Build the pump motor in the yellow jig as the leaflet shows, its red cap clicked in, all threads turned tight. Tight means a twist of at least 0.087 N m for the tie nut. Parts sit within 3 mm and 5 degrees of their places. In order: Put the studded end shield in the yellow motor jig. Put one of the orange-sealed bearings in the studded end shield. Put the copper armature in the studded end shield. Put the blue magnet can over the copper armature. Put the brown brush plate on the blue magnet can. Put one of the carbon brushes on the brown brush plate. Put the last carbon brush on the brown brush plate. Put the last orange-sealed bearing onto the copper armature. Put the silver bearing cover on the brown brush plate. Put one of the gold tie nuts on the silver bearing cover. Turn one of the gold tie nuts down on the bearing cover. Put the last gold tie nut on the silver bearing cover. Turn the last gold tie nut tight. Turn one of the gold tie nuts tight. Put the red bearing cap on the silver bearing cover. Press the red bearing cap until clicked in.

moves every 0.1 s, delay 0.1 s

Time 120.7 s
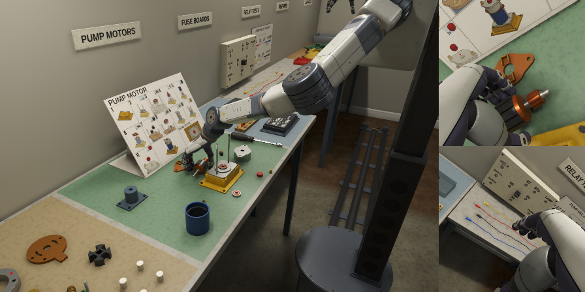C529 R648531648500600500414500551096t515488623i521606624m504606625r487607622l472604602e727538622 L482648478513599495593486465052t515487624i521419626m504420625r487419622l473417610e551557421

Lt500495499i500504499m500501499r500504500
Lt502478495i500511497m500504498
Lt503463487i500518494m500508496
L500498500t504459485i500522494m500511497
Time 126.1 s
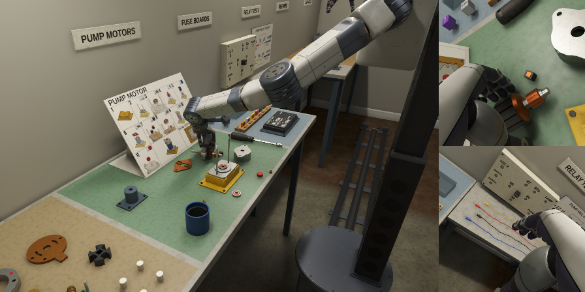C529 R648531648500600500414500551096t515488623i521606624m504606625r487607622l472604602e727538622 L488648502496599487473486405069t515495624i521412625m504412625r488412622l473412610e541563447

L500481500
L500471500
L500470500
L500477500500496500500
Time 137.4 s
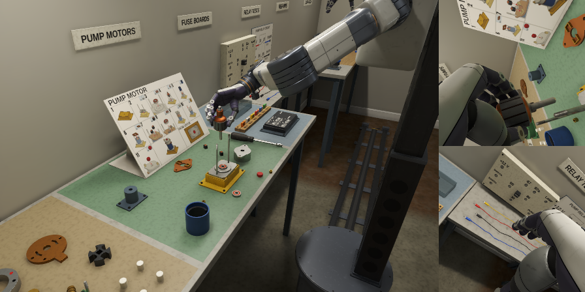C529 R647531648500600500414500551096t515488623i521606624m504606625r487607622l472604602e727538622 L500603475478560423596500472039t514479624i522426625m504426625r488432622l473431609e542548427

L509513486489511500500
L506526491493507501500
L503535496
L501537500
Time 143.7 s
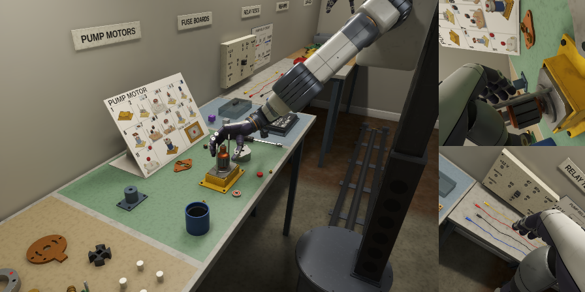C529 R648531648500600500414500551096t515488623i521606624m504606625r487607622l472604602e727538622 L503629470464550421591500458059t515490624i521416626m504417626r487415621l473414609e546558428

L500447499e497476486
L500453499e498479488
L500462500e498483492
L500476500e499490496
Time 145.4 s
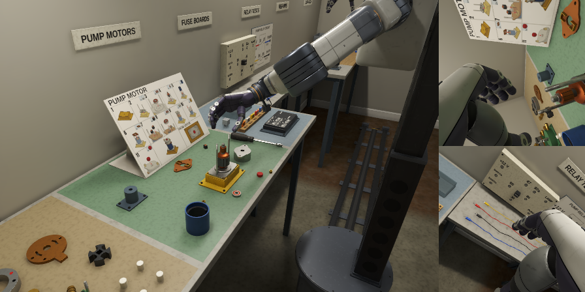C529 R648531648500600500414500551096t515488623i521606624m504606625r487607622l472604602e727538622 L503604469465551421592500460060t515490624i521415626m504416626r488415621l472413609e545546421

L491505480510483499500r500491500
L490505477511482499500
L491506477511481499500
L491506477511481499500
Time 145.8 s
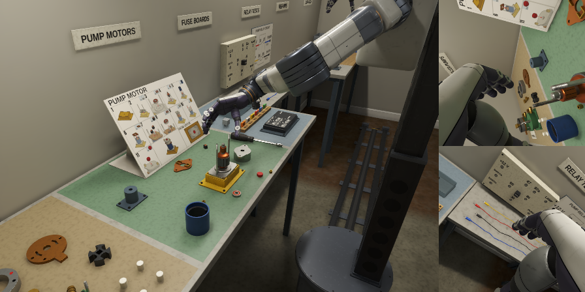C529 R648531648500600500414500551096t515488623i521606624m504606625r487607622l472604602e727538622 L500606462482560422598503480088t515505624i521402626m504402626r488402621l472402605e546545419

L491506477511481499500
L491506477511481499500
L491506476511481500500
L491505476511481501500
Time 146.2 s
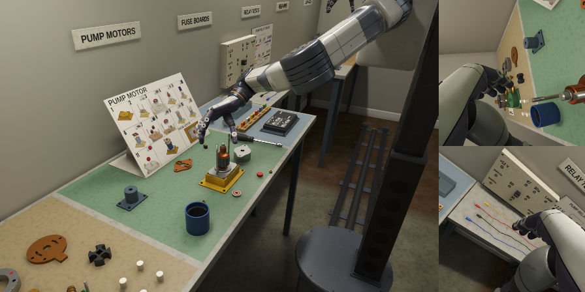C529 R648531648500600500414500551096t515488623i521606624m504606625r487607622l472604602e727538622 L497609454502571430600502505088t515505624i521402626m504402626r488401622l472401605e547543416

L491505476511481502500
L491506476510481504500
L492506476510481505500
L492506476510481505500
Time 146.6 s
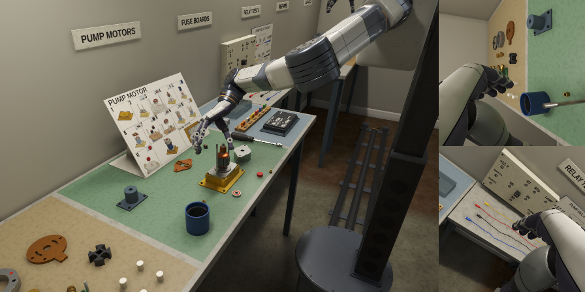C529 R648531648500600500414500551096t515488623i521606624m504606625r487607622l472604602e727538622 L494611445517581443595502530088t515505624i521402626m504402626r488401622l472401605e549541413

L492506476510481505500
L492507475509481505500
L493506476509481506500
L493506476509481506500
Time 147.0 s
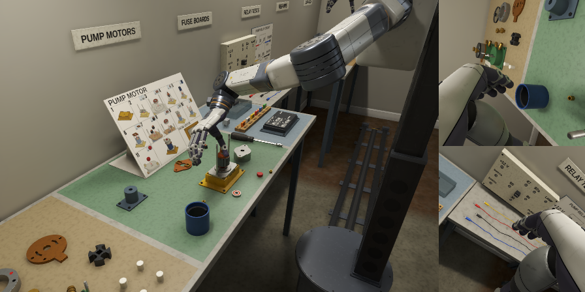C529 R648531648500600500414500551096t515488623i521606624m504606625r487607622l472604602e727538622 L492614436523588459585502553088t515505624i521402626m504402626r488401622l472401605e551539410

L493506476509481507500e503491494
L493506476508481507500
L493506476507481508500
L494507476506481509500
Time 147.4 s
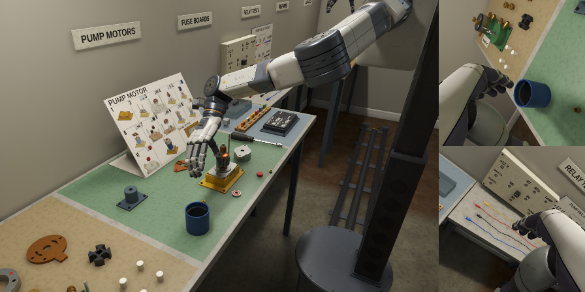C529 R648531648500600500414500551096t515488623i521606624m504606625r487607622l472604602e727538622 L489617428524594476568502573088t515505624i521402626m504402626r488401622l472401605e552537408

L494507476505481510500
L494507477505481510500
L494507477505481510500
L494506477504481510500
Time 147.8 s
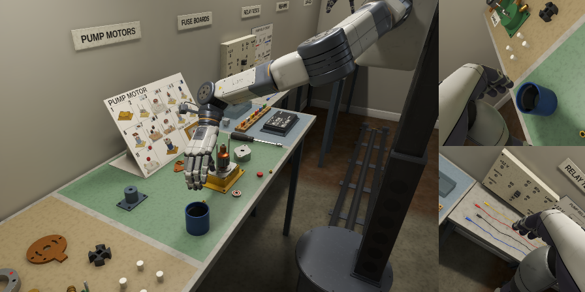C529 R648531648500600500414500551096t515488623i521606624m504606625r487607622l472604602e727538622 L486620420517598488548502588088t515505624i521402626m504402626r488401622l472401605e553536407

L494507477504481510500
L495508477504481510500
L495511478505483509500
L497517485503488507500
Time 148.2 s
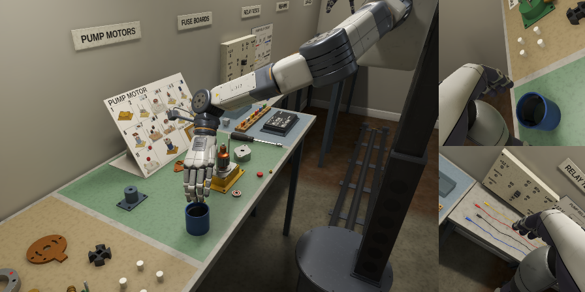C529 R648531648500600500414500551096t515488623i521606624m504606625r487607622l472604602e727538622 L484622411506600497524502597088t515505624i521402626m504402626r488401622l472401605e554536406

L498523493501494503500
L500519499
hold
L500501500
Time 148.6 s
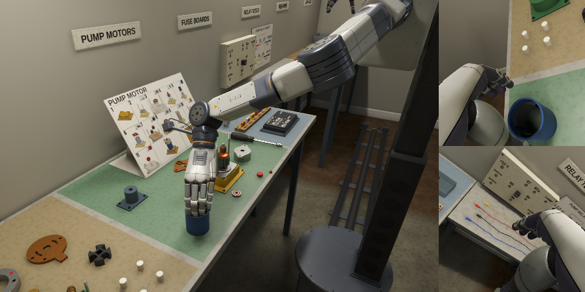C529 R648531648500600500414500551096t515488623i521606624m504606625r487607622l472604602e727538622 L482630407500600500513500599088t515505624i521402626m504402626r488401622l472401605e554540408

hold
hold
L500506500500501500500
L499513501500502500500
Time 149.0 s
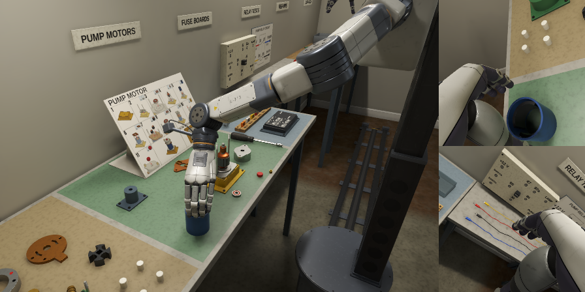C529 R648531648500600500414500551096t515488623i521606624m504606625r487607622l472604602e727538622 L483630407500600500513500599088t515505624i521402626m504402626r488401622l472401605e554540408

L500520501500502500500
L500520500500502500500
L500519500500502500500
L500515500500502500500
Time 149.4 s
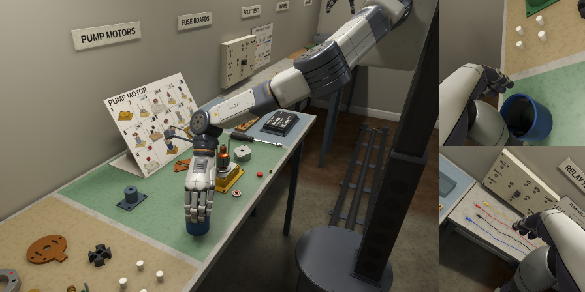C529 R648531648500600500414500551096t515488623i521606624m504606625r487607622l472604602e727538622 L482636408500600500516500599088t515505624i521402626m504402626r488401622l472401605e553544410

L500510500
hold
hold
hold
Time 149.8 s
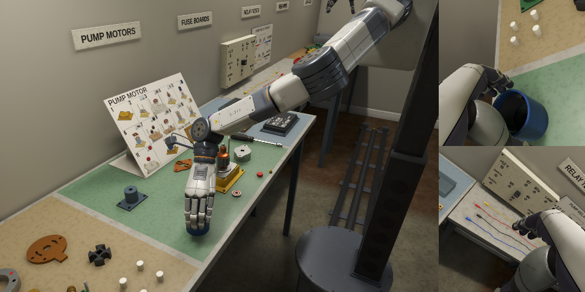C529 R648531648500600500414500551096t515488623i521606624m504606625r487607622l472604602e727538622 L482640407500600500517500599088t515505624i521402626m504402626r488401622l472401605e553546411

Lt500494500i500505500m500505500r500506500l500502501
Lt500488500i500511500m500511500r500512500l500507503
Lt500488500m500512500r500512500
Lt500489500i500510500m500512500r500512500l500508503
Lt500489500i500510500m500512500r500511500l500509502
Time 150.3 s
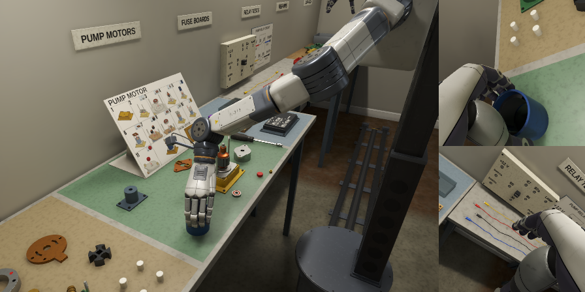C529 R648531648500600500414500551096t515488623i521606624m504606625r487607622l472604602e727538622 L482640407500600500517500598069t515495624i521412626m504411626r488411622l472407608e553546411

Lt500501500i500505500m500501500r500504500l500508501
Lt500487499m500502499
L500500501t501472496i499509499m500505498
L500499501t502461492i499515498m500509498
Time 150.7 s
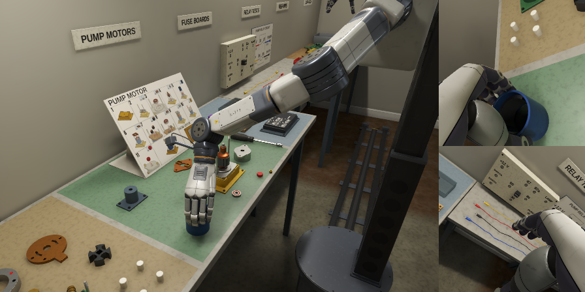C529 R648531648500600500414500551096t515488623i521606624m504606625r487607622l472604602e727538622 L482640407500600500517500599063t515493624i521416626m504415626r488419622l472416609e553546411

L500496500t502465493i499517498m500511498
L500491499t502465492i499522497m501516497r500503500l500503500
L500485499
L500482499
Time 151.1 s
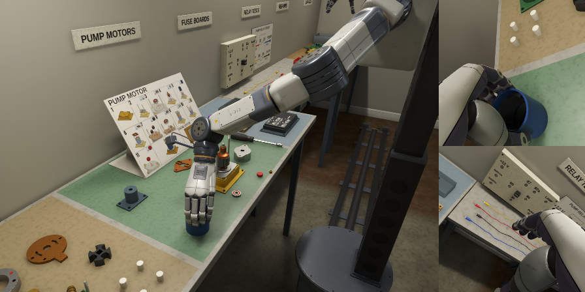C529 R647531648500600500414500551096t515488623i521606624m504606625r487607622l472604602e727538622 L482639408500600500517500598059t515488624i521414626m503414625r488418622l472417609e553545411

L500485501r500504499
hold
hold
hold
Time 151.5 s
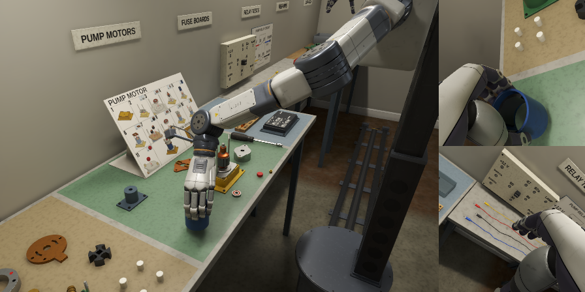C529 R648531648500600500414500551096t515488623i521606624m504606625r487607622l472604602e727538622 L482634408500600500517500598059t516489625i521415625m504415625r487421621l472419609e554543409

L502492503500505500500
L503484506500511500500
L504476510500517500500
L505472512500520500500
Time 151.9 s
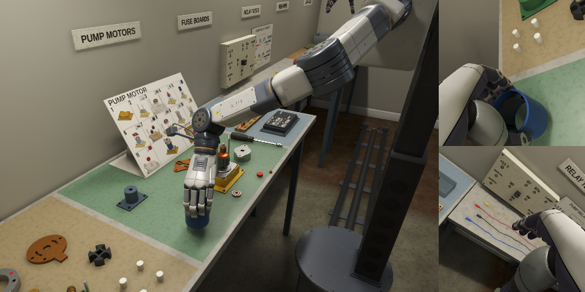C529 R647531648500600500414500551096t515488623i521606624m504606625r487607622l472604602e727538622 L483633409500600500523500597059t516489625i521415625m504415625r487421621l472419609e555540407

L505470513500521500500
L505470513500522500500
L504470513501522500500
L504470513501522500500
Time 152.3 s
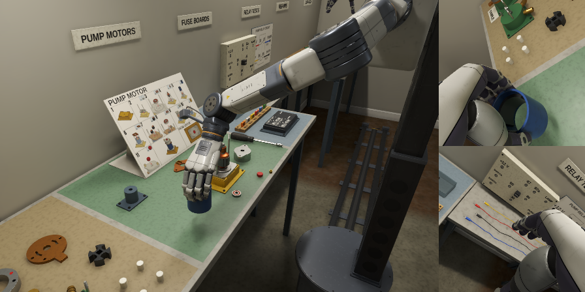C529 R648531648500600500414500551096t515488623i521606624m504606625r487607622l472604602e727538622 L484622413500600500548500588059t516489625i521415625m504415625r487421621l472419609e558530401

L504469513500521500500
L505470513500521500500
L505470513500522500500
L505470513500522500500
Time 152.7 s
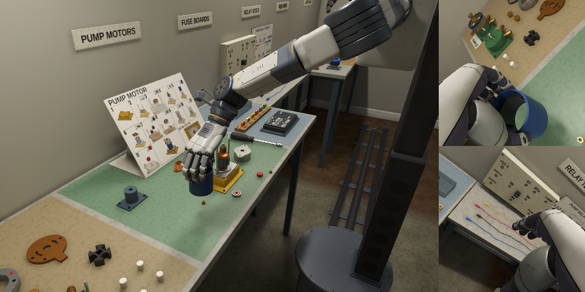C529 R648531648500600500414500551096t515488623i521606624m504606625r487607622l472604602e727538622 L486612418500600500571500571059t516489625i521415625m504415625r487421621l472419609e563519397

L505471514500522500500t501464491
L505472515500522500500
L506475516500522499500e514479495
L506478518500522500500
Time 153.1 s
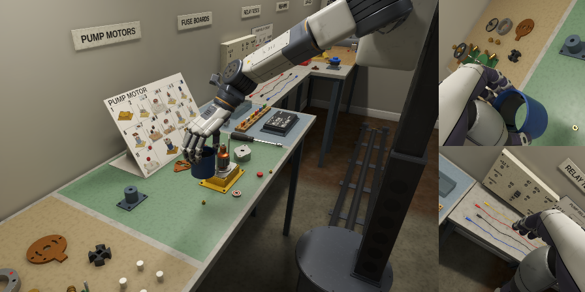C529 R647531648500600500414500551096t515488623i521606624m504606625r487607622l472604602e727538622 L487601423500600500588500547059t516489624i521415625m504415625r487421621l472419609e567508395

L507483521501521500500
L508488524500521500500
L509493527500521500500
L510496529500522500500
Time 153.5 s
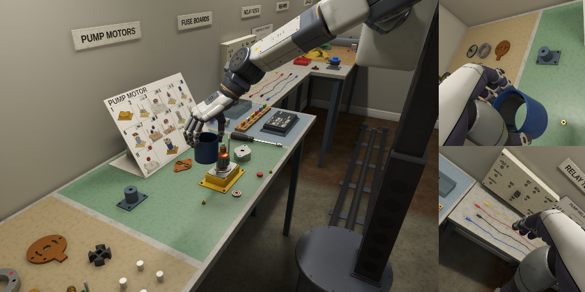C529 R648531648500600500414500551096t515488623i521606624m504606625r487607622l472604602e727538622 L490595431500600500598500521059t516489624i521415625m504415625r487421621l472419609e571502394

L510497530500522500500
L510498530500522500500
L511498530500522500500
L511499530500522500500t500464492m501515498
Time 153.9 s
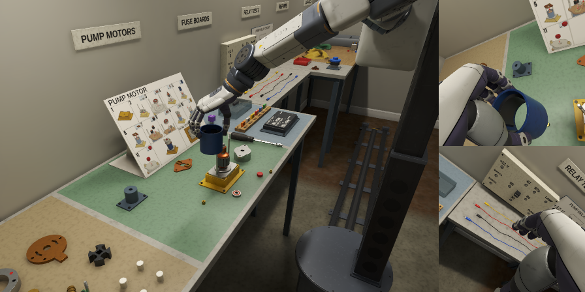C529 R647531648500600500414500551096t515488623i521606624m504606625r487607622l472604602e727538622 L494594442500600499600500492059t516489624i521415625m504415625r487421621l472419609e571501394

L510499531500522500500
L510499530500521500500
L510498530500521500500
L511498530500522500500
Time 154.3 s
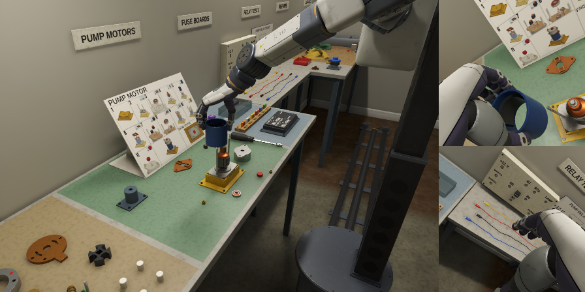C529 R648531648500600500414500551096t515488623i521606624m504606625r487607622l472604602e727538622 L497595453500600499593499464059t515489625i521415625m504414626r487421621l472419609e570502395

L511498530501522500500
L510500529500522500500
L508505524500521500500
L506512517500520500500
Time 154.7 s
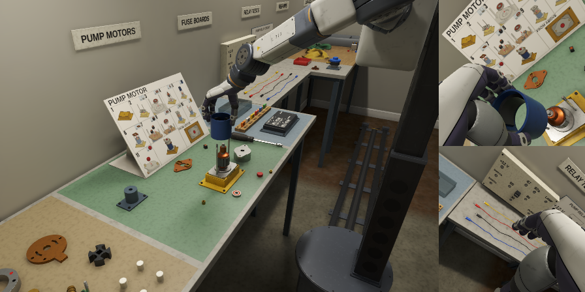C529 R648531648500600500414500551096t515488623i521606624m504606625r487607622l472604602e727538622 L501594464500600499580500439059t515489625i521415625m504415626r487421621l472419609e567504396

L504520509500514500500
L501523504500508500500
L501517501
hold
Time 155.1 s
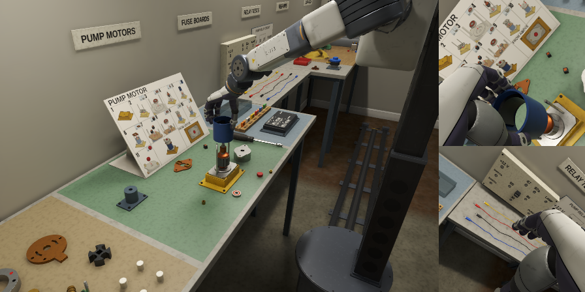C529 R647531648500600500414500551096t515488623i521606624m504606625r487607622l472604602e727538622 L503601469500600499566499425059t515489625i521415625m504415626r487421621l472419609e564511397

hold
hold
hold
hold
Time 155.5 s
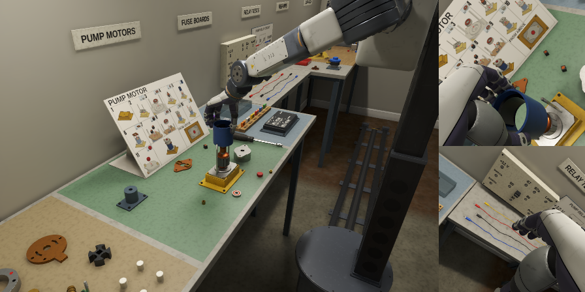C529 R648531648500600500414500551096t515488623i521606624m504606625r487607622l472604602e727538622 L503603469500600499566499424059t515489625i521415625m504415626r487421621l472419609e564513397

L500505500
L500512500
L500518500
L500519500
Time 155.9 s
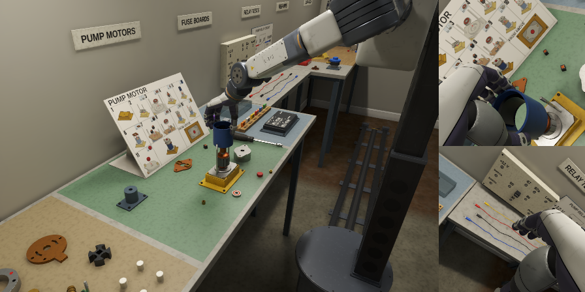C529 R648531648500600500414500551096t515488623i521606624m504606625r487607622l472604602e727538622 L503606469500600499566499425059t515489625i521415625m504415626r487421621l472419609e563514397

L501520500500501501500
L501519500
L501517500
L500514501
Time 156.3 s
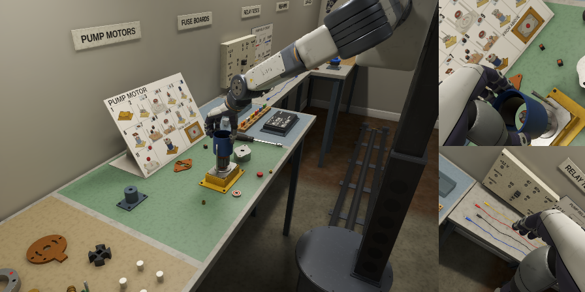C529 R647531648500600500414500551096t515488623i521606624m504606625r487607622l472604602e727538622 L503614469499600499565499424059t515489625i521415625m504415626r487421621l472419609e562520398

L500511500
L500508500
L501507500
L500506500
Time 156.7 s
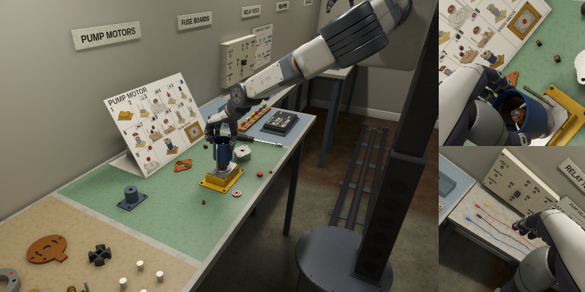C529 R647531648500600500414500551096t515488623i521606624m504606625r487607622l472604602e727538622 L503619469499600499565499424059t515489625i521415625m504415626r487421621l472419609e562524398

L500507500
L500508500
L501510501
L500511500
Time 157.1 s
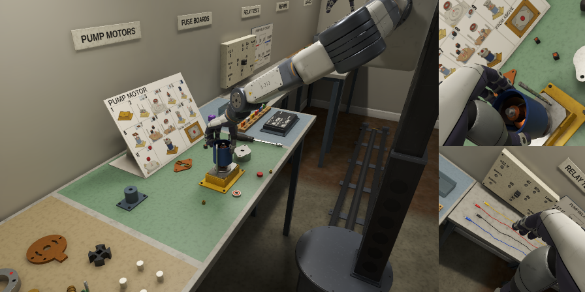C529 R648531648500600500414500551096t515488623i521606624m504606625r487607622l472604602e727538622 L503622469499600499565499424059t515489625i521415625m504415626r487421621l472419609e561527399

L500511500
L500510500
L500507500
L501506500
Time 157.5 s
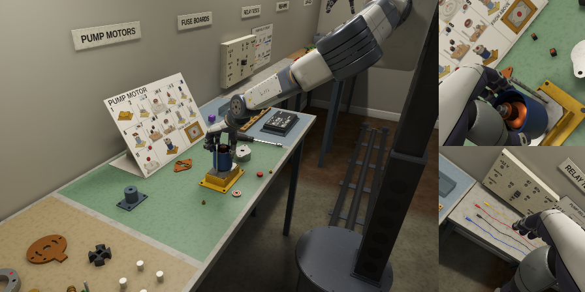C529 R647531648500600500414500551096t515488623i521606624m504606625r487607622l472604602e727538622 L503627469499600499565499424059t515489625i521415625m504415626r487421621l472419609e561530400

L501504500
L501503500
L500501500t502464491m501515497r501503500
hold
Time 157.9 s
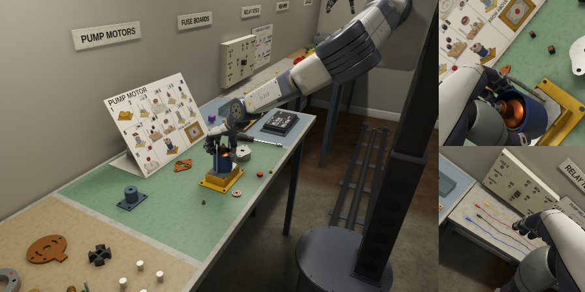C529 R647531648500600500414500551096t515488623i521606624m504606625r487607622l472604602e727538622 L503629469499600499565500424059t515489625i521415625m504415626r487421621l472419609e561532400

hold
L500500500t501472495i499516499m501512498r500503500
Lt500490500i500505500m500504500r500501500
Lt500501500i500499500m500499500r500499500l500499500
Lt500503500i500497500m500497500r500496500l500496500
Lt500504500i500495500m500495500r500494500l500495500
